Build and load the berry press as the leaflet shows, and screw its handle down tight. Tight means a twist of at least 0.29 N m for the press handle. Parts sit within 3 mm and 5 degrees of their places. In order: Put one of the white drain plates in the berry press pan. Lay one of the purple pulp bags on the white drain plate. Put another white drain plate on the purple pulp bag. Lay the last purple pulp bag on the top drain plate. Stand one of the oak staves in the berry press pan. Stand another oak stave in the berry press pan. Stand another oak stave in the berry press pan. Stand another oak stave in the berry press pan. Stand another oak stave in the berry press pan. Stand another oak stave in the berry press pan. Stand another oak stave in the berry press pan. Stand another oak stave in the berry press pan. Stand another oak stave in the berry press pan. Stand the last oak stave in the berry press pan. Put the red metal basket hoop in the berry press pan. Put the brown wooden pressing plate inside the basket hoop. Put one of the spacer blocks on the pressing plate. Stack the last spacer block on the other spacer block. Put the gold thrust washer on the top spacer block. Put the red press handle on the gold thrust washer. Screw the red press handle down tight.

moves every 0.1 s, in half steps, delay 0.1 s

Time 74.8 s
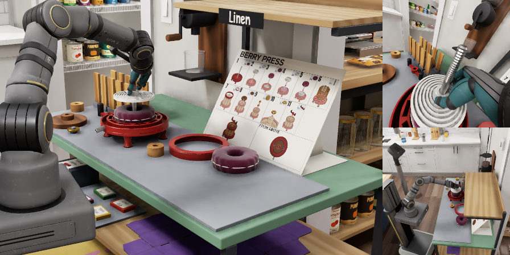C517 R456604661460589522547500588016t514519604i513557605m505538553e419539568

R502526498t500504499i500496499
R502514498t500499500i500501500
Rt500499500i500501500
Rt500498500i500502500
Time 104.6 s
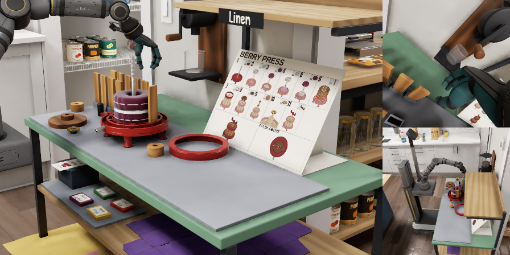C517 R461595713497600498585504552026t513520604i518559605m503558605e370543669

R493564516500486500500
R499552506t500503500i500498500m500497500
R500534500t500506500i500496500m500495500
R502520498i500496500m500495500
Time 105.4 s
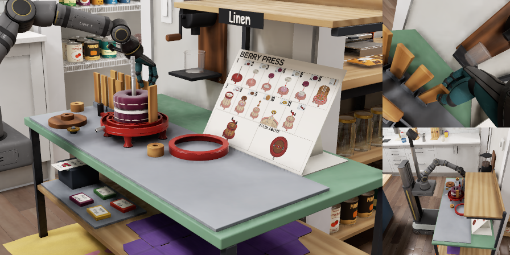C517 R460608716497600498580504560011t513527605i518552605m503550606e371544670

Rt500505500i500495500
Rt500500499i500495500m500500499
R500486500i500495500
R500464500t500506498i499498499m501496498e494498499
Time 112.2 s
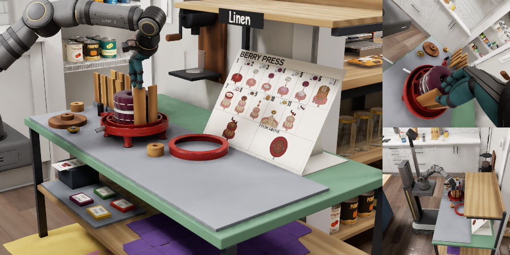C517 R459590644501600497462503592024t513521604i518557605m503557605e393540639

R428442516500546500500
R425448535500548502500
R425462562500548502500
R427472584500550502500
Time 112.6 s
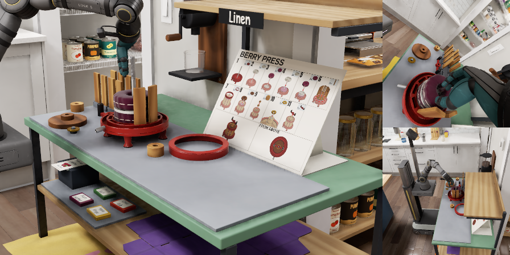C517 R447581648501600497487503599026t513520604i518558605m503559605e374527638

R429482604500550502500
R433488613500550502500
R442496618500550500500
R454504617500550500500
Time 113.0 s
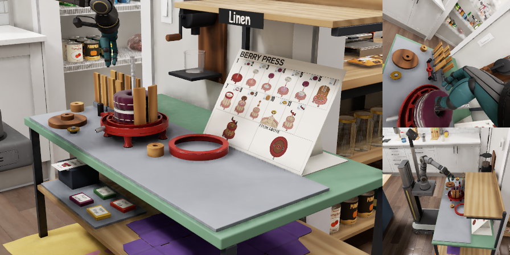C517 R435578664499600496515504599026t513520604i518558605m503559605e357521625

R469514618502550500500
R483522620502550500500
R497534619502550500500
R509544618502550500500
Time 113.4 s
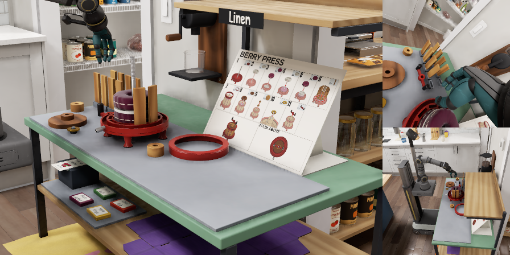C517 R430580684498600496542504590026t513520604i518558605m503559605e355520624

R521554618502550500500
R530560618500550500500
R535564613500550500500
R533566606500546500500
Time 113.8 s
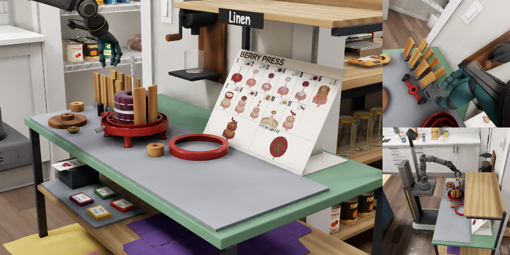C517 R433589703497600497566504575026t513520604i518558605m503559605e359523640

R528576580502536498500
R521584553502524498500
R511580524
R508564509t500503500i500497500m500497500
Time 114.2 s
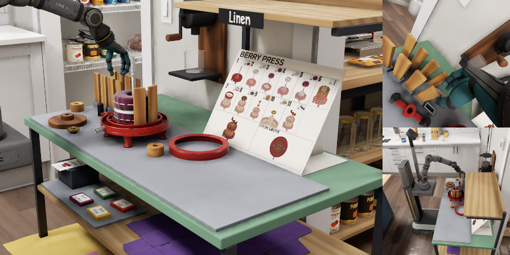C517 R437601717497600498579503561026t513520604i518558605m503559605e361529654

R504540499500502500500t500505500i500494500m500495500
hold
R502508498t500504500i500494500m500495500
Rt500503500i500494500m500495500
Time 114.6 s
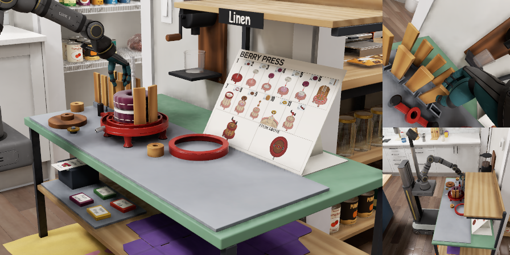C517 R437608717497600498580503560017t513524604i517553606m503554605e362530655

Rt500503500i500494500m500495500
Rt500503500i500494500m500495500
Rt500504500i500494500m500495500
Rt500499500i500498499m500495500
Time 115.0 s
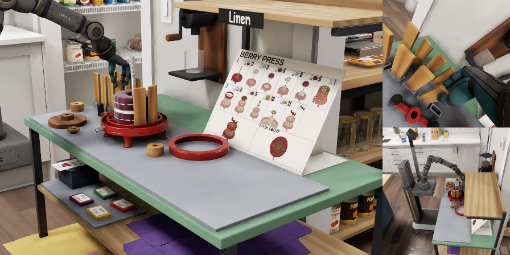C517 R437608717497600498580503560008t513527604i518547606m503548605e362530655

Ri500499499
R502496500t500505499i500494498m500500499
R502476500
R504454497i500498499m500501499
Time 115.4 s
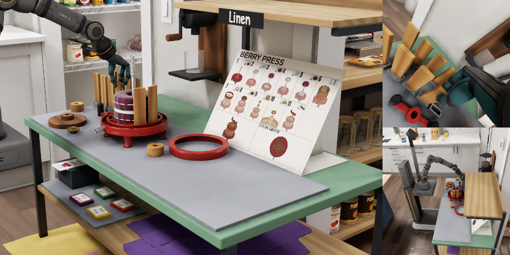C517 R437608717497600498580503560007t513524605i518543606m503545605e362530655

R512438487500504500500
R523436473500508500500
R545442450500514500500
R564448430500520500500
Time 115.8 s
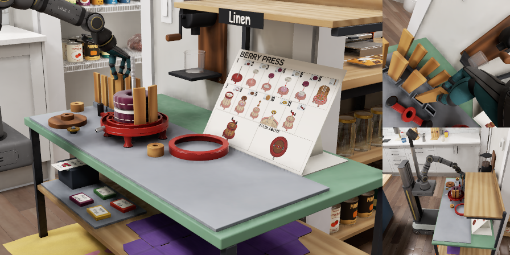C517 R439598715497600498582503558007t512525605i518543606m503546605e361528652

R579454413500526500500
R585456406500530500500
R586460401500530500500e522504496
R586462399500532500500
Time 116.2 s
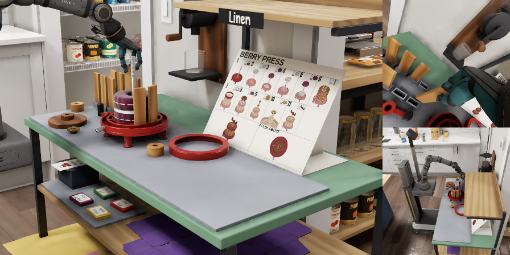C517 R452591701497600499589503545007t512525605i518543606m503547605e364528650

R584466398500532500500
R583470396500534500500
R581474394500534500500
R577474393500536500500
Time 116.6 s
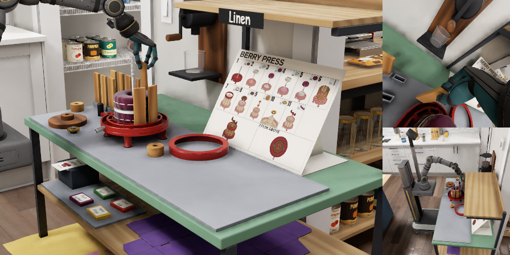C517 R465585684497600499596503528007t512525605i518543606m503547605e370529650

R563476396500536500500
R550478400498534500500t503506499i500499500m500499500
R535484418498528498500
R523488440500520498500
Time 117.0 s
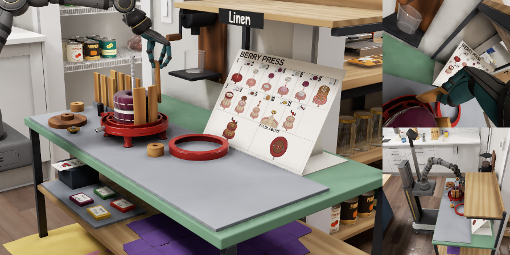C517 R476581667496600500600504508007t513525605i518544606m503546605e375531649

R512494467500512498500
hold
hold
hold
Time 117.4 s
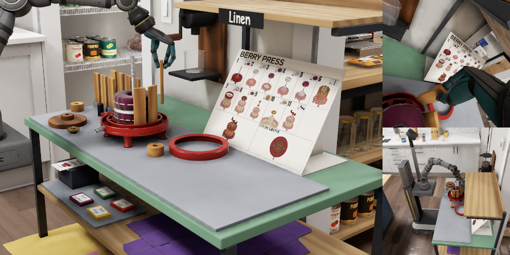C517 R478580661497600500600503501007t514526605i518545606m503546605e375531648

hold
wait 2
R489516496500504500500
R478532492500506500500
R478544492
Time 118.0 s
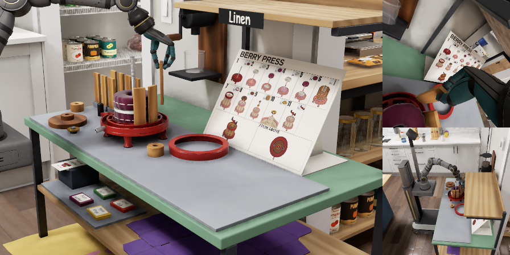C517 R476582661497600500600503500007t514526605i518545606m503546605e374530648

R487544494
R496538499500502502500
R500532500t500505498
R502522500
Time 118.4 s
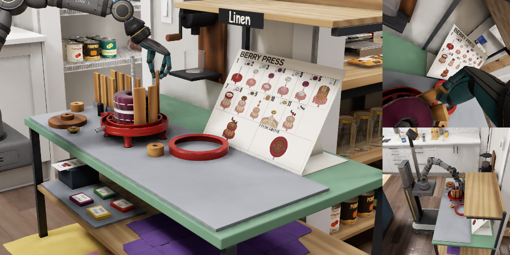C517 R475589661496600500600504498007t514526605i518545606m503546605e373530649

R502516500500500500500
R502512500
R500512500
R500514500
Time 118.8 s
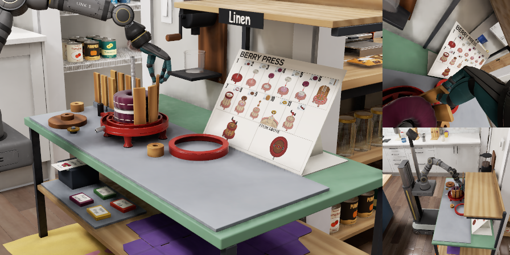C517 R475592661497600500600503498007t513526604i518545606m503546605e373531649

R498518502
R499518504
R499518504
R501512504
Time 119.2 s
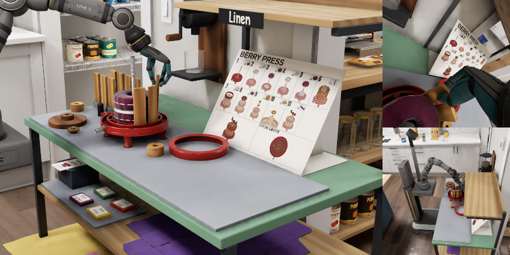C517 R474594661497600500600503498007t513526604i518545606m503546605e374531650

hold
hold
hold
hold
R504484499
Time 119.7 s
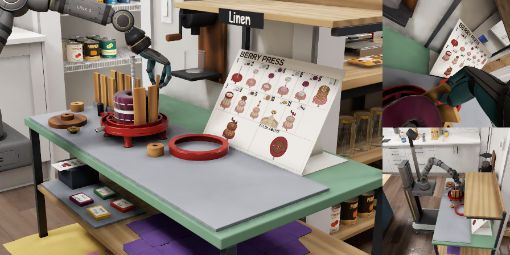C517 R475595661497600500600503498006t513527604i518545606m503546605e374531650

R506468499500498500500e498500502
R512452500500496500500
R514446499
R516448499500496500500
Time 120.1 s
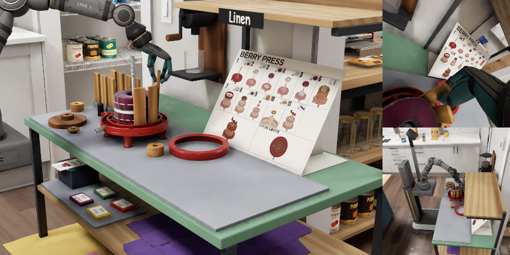C517 R476589661496600500600504500007t513526604i518545606m503547605e374531650

R514454499
R510470500
R506484501500498500500
hold
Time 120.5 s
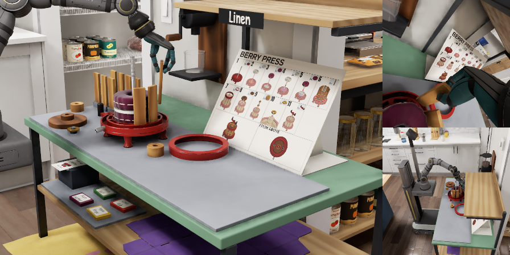C517 R478583661496600500600504501007t513526604i518545606m503547605e375532649

hold
hold
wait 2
R496518499500506500500
R491534498500512500500
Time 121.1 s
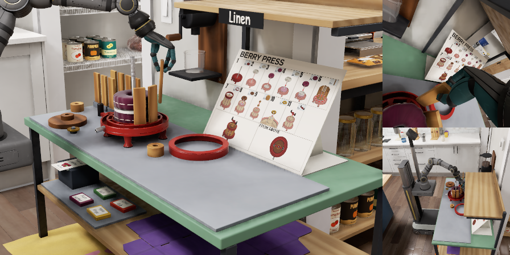C517 R478583661497600500600503501007t513526604i518545606m503547605e375532649

R489546498500512500500
R494546499
R498540498
R502534500
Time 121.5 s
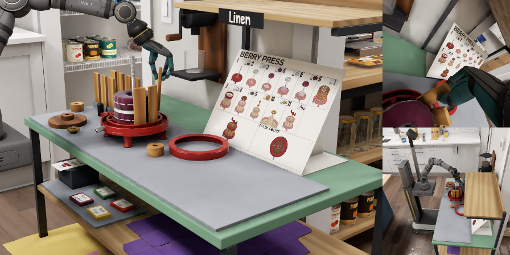C517 R476591661497600500600503496007t513526604i518545606m503547605e375532651

R502524500
R502518500
R500514500
R500512498
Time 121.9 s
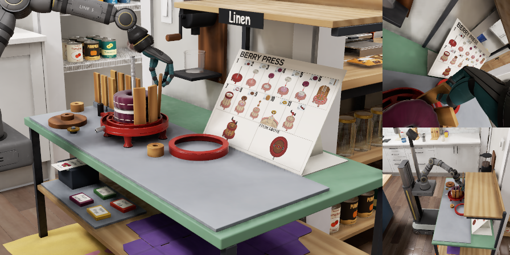C517 R476595661497600500600503496007t513526604i518545606m503547605e375533652

R498512498
R496512499
hold
hold
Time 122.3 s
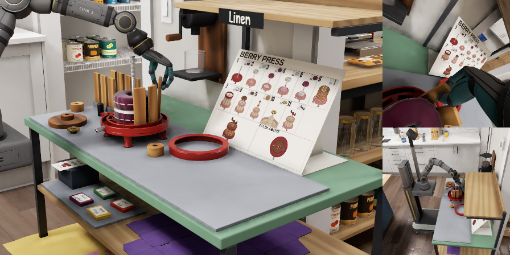C517 R476597661497600500600503496007t513526604i518545606m503547605e375533652

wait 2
R500506500t501502500i500498500
R500510500t500501500i500501500m500499500
R500516500t500499500m500501500
R502512498t500499500i500503501m500502500
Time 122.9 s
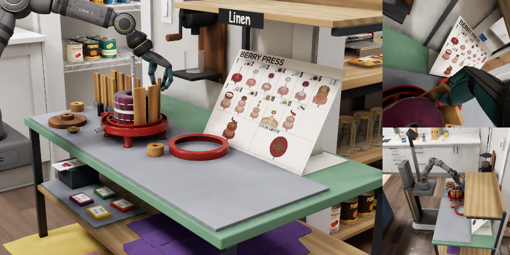C517 R476598661497600500600503496008t513525605i518545606m503546605e375533652

R502488498t500498500i500505501m500503500
R500460500t500498499i500505500m500504500
R498440509t500492499i500512499m500510500
R492438520500496500500t500494500i500514500m500509500
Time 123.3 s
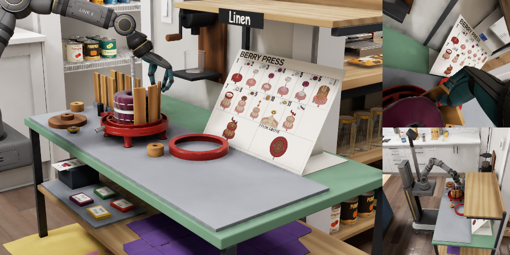C517 R476595661497600500600503496013t513523604i518547607m503550605e374532651

R482448551500490500500t500497500i500511498
R471460581500482500500t500501500i500505499
R461476610500474500500t500502500
R454490625500466500500
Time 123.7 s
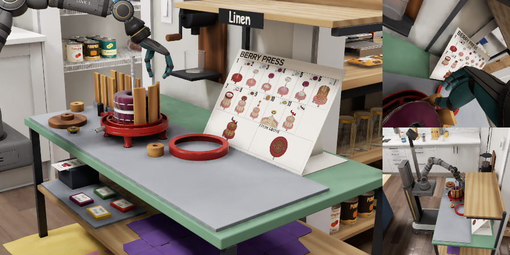C517 R473587670497600500600503502027t513519604i518559606m503558605e371531652

R451502632500462500500
R451508632500460500500
R451512634500458502500
R451516632500458502500e496516529
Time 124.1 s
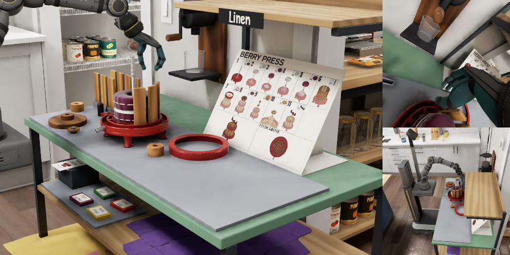C517 R464587692497600499597503523026t513520604i518559606m503558605e369531655

R451524632502458502500
R452532630502458500500
R457542621502460500500
R460550608500462500500
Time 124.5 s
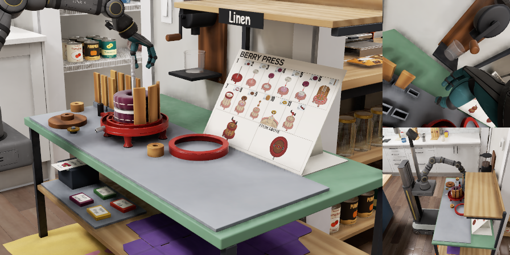C517 R456591713497600498589504545026t513520604i518559606m503558605e369535660

R471564581502472500500
R482572553502480500500
R491568526
R496554509t500502500i500496500m500497500
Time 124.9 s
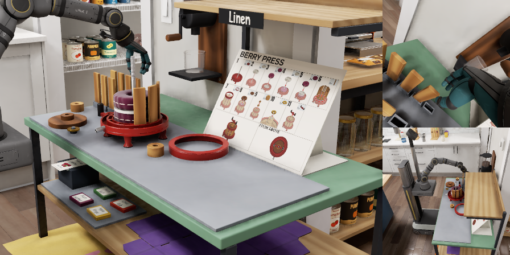C517 R452602727497600498581503559026t513520604i518559606m503558605e372540665

R500534500t500504500i500494500m500495500
R502518498i500494500
Rt500504500i500494500m500495500
Rt500503500i500494500m500495500
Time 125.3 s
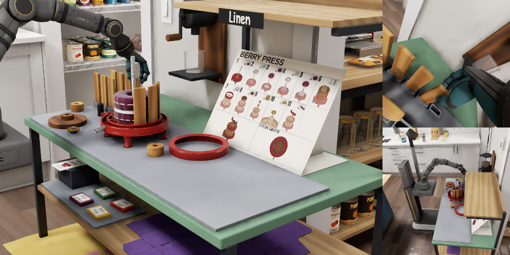C517 R451608727497600498580503560018t513523604i518553606m503554605e372540665

Rt500503500i500494499m500495500
Rt500503500i500493499m500495500
Rt500504500i500494500m500495500
Rt500499500i500499500m500495500
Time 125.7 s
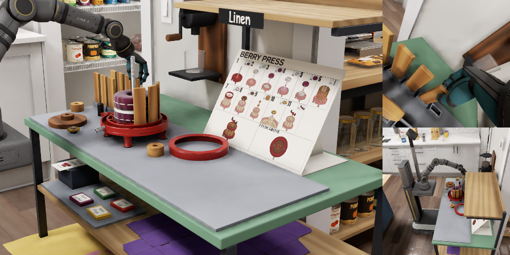C517 R451608727497600498580503560008t513526604i518546605m503548605e372540665

Ri500501500m500495500
R500500500t500505499i499496499m501500500
R500488500m501501499
R500468500i500496499
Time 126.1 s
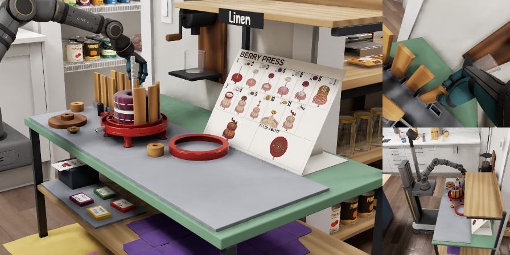C517 R451608727498600498580503560007t513525605i518545606m503545606e372540665

R496454491m500499499
R489456476500496500500
R476460450500492500500
R459462418500486500500
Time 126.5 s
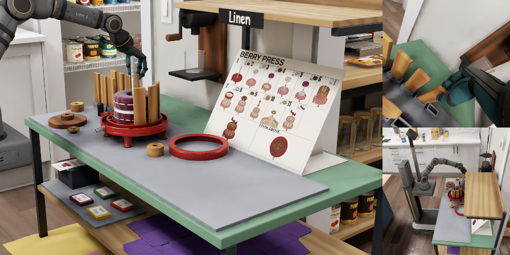C517 R450602726498600498579503561007t513526605i518545606m504546605e370536662

R446458394500484502500
R435456378498480502500
R434454374498480502500
R434454372498478500500
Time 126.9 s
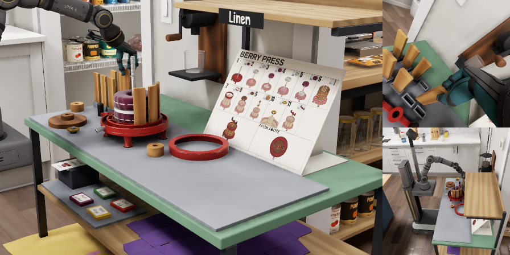C517 R442595709498600498573503568007t513526605i518545606m504546605e362525644

R441456369498478500500
R448462363498476502500
R462470359498472502500
R477478354498468502500e465502395
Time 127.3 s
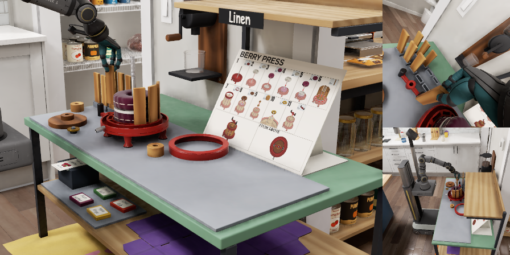C517 R432588687499600498564503577007t513526605i518545606m504546605e354520623

R493486353498466502500t502505499
R507496352498464502500
R524502356498464502500
R541506367498464502500
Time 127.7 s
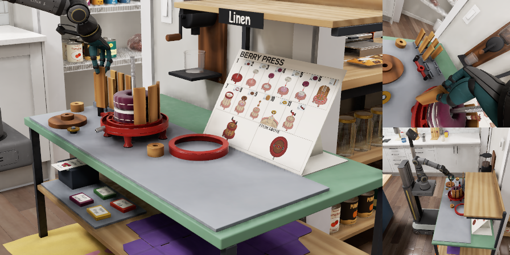C517 R430586663498600498548503588007t513526605i518545606m504546605e351521610

R554508393498470502500
R563506428498480500500
R570502462498488498500
R571502480499492496500
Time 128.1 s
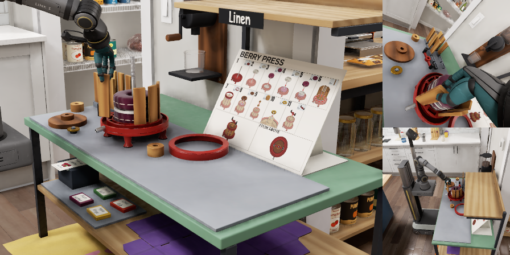C517 R438587646497600497534504594007t514526605i518545606m504546605e360521629

R567508487500492498500
R555512489
R535510493
hold
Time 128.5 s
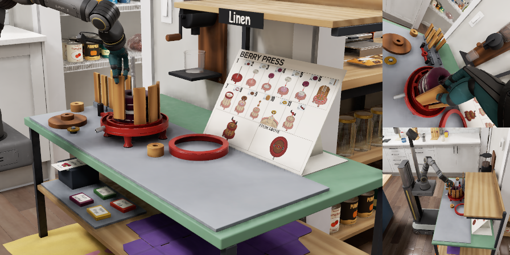C517 R449588644498600497530504595007t514526605i518545606m504546605e372527641

hold
hold
hold
hold
